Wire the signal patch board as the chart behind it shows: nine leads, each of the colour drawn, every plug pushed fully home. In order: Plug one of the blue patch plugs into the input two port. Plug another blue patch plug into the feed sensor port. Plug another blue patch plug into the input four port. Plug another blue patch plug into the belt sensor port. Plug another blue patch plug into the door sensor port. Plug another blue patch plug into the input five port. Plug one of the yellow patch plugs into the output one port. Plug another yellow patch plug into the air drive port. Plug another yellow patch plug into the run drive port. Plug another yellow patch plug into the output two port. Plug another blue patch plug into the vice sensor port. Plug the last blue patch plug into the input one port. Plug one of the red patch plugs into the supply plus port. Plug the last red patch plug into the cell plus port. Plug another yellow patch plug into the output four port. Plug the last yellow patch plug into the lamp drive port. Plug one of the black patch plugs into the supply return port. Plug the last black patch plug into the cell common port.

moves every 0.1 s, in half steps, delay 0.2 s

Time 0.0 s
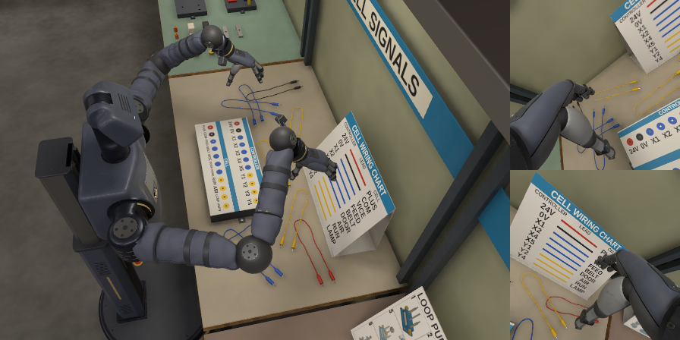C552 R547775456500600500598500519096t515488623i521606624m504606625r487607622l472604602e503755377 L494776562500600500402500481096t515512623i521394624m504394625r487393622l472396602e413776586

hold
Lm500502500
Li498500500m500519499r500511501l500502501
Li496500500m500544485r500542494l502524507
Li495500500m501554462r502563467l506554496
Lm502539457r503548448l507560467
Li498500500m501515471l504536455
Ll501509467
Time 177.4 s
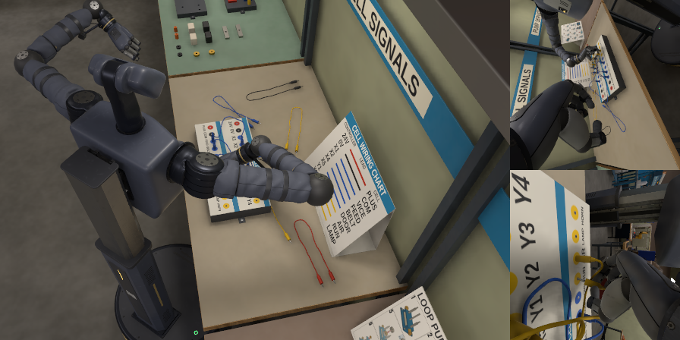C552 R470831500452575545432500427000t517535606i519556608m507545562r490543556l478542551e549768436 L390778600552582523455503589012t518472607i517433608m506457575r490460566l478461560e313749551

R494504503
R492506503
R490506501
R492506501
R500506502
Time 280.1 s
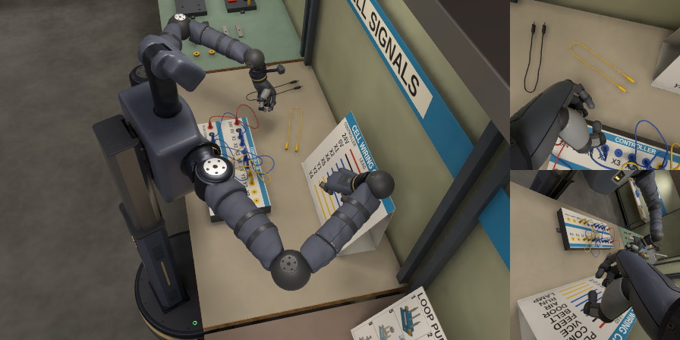C552 R565778437514596523418499557013t518527607i518567607m507543574r490540566l478539560e525747364 L517812557491580441441448439013t517473606i517434608m507456574r490460566l479461560e434752607

L537526492508542465500e502520498
L535532492509542463500
L535540492509540463500
L531548492508540465500
L527560495508536469500
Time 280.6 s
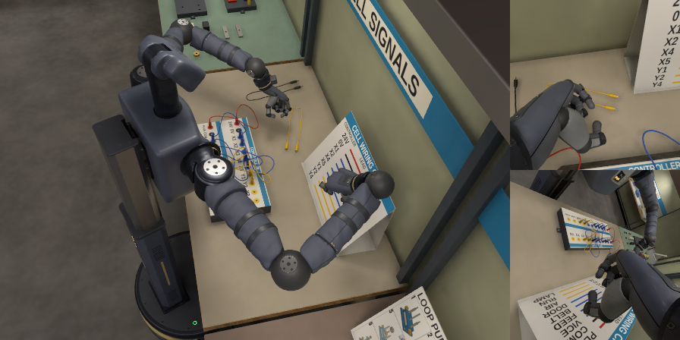C552 R565778437514596523418499557013t518527607i518567607m507543574r490540566l478539560e525748364 L528819555497587450408478467013t517473606i517434608m507456574r490460566l479461560e436758606

L522570499507528475500
L514570500504516484500
L506562501
L500538500
hold
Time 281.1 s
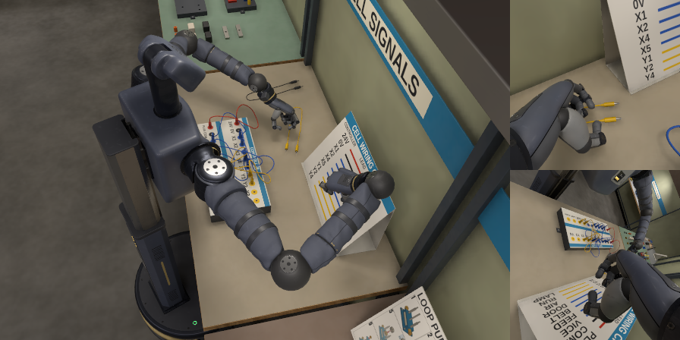C552 R565778437514596523418499557013t518527607i518567607m507543574r490540566l478539560e525748364 L535836554504590456400500492013t517473606i517434608m507456574r490460566l479461560e439768603

hold
hold
L505510489
L511522477
L511532473498500502500
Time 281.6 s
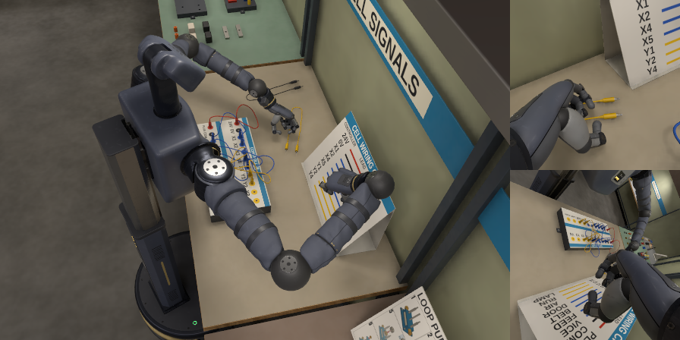C552 R565778437514596523418499557013t518527607i518567607m507543574r490540566l478539560e525748364 L535839554504589456400501492013t517473606i517434608m507456574r490460566l479461560e439769603

L509538477
L504538486
L501534494
L500526498
L500520498
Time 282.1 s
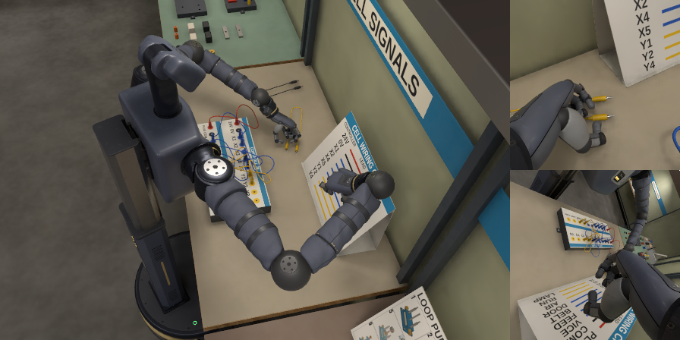C552 R565778437514596523418499557013t518527607i518567607m507543574r490540566l478539560e525748364 L537848548503589455400499492013t517473606i517434608m507456574r490460566l479461560e444775599

hold
hold
Lt500497500i500503500
L498504502t500495500i500505500
hold
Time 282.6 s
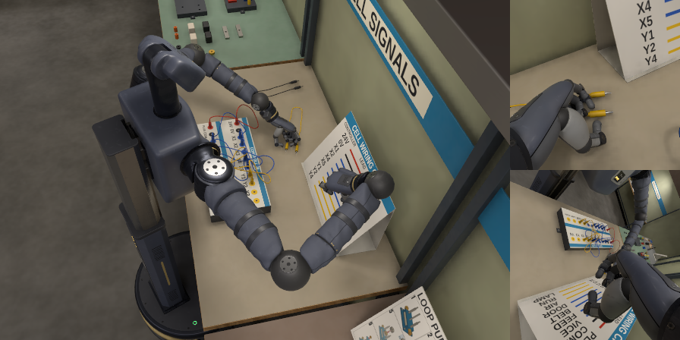C552 R565778437514596523418499557013t518527607i518567607m507543574r490540566l478539560e525748364 L537851548504589455400500492012t517473606i517434608m507456574r490460566l479461560e444777599

L498504500t500497500i501505500
Lt500498500i501505500
Lt500498500i501505500
Lt499497500i500505500
Lt500498499i500503499
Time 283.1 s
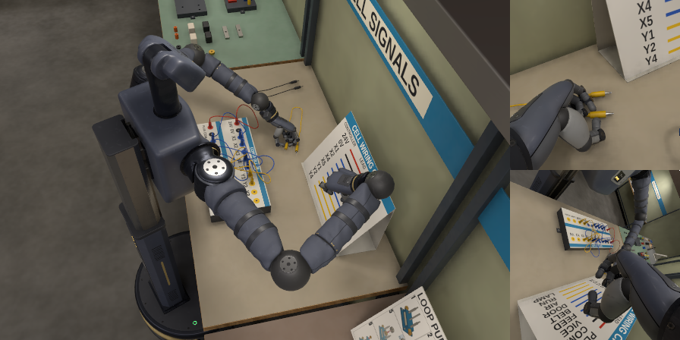C552 R565778437514596523418499557013t518527607i518567607m507543574r490540566l478539560e525748364 L537851548504589455400500492003t518468606i519442608m507456574r490460566l479461560e444777599

Lt501490496i502509495m500500498r500499498l500500498
Lt502483491i504515490m500500497r500500497
Lt502482490i503516489m500500497r500500497l501500497
Lt501481489i503517489m500500497r500500497
Lm500500497r500500497l501499497
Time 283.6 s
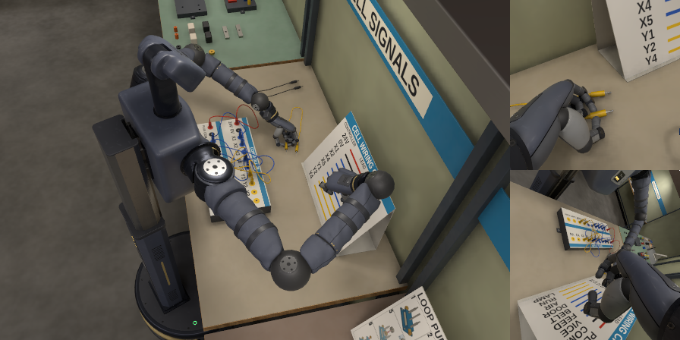C552 R565778437514596523418499557013t518527607i518567607m507543574r490540566l478539560e525748364 L537852548504589455400500492000t519466606i519445607m507456572r490460564l479461558e444777599

Lm500500497r500500497
Lm500500497r500500497l500500498
L500500500t501482489m500500497r500499497l500500498
L500476498t501483490i503516490m500500497l500500498
L499444496t501484491i503515491m500500497r499499498l500499498
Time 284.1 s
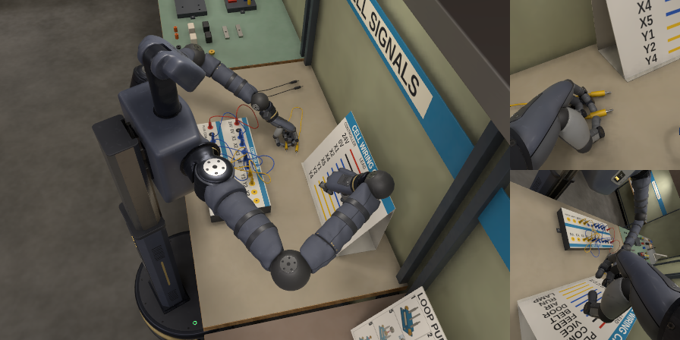C552 R565778437514596523418499557013t518527607i518567607m507543574r490540566l478539560e525748364 L537852548504589455400500492000t519465606i519445607m507456567r490460559l479460554e444777599

L497412492t500489494i502511494m500500497r499499498e490456517
L492396481500498502500t500492496i502508496m500499498l500499499e492450517
L488398470499488510500r500499499l500499499
L485414462498474520500t500490495i502509494r500498499
L487430458499464524500t500489493i501511493
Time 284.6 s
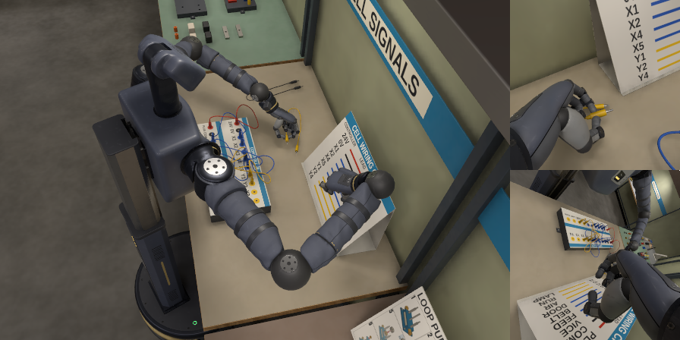C552 R565778437514596523418499557013t518527607i518567607m507543574r490540566l478539560e525747364 L536832545503589455401498489001t518466606i519445608m507456563r490458556l478459551e442767603

L487446456499460526500t501487492i501512492
L485458456499460528500t501485491i501513491
L485466456499460528500t502484490i502515490
L485474456499460528500t502484491
L485478456499460528500
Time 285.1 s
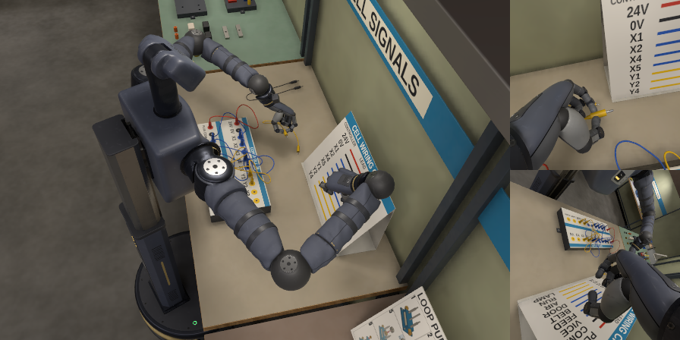C552 R565778437514596523418499557013t518527607i518567607m507543574r490540566l478539560e525747364 L531816534499589454413476457000t518465606i519445607m507455562r490457555l478458551e452762600

L483482456498460530500
L483486456498460530500
L485488456499460528500
L485490456499462528500e555486458
L483492456497462528500t501486492i503513491
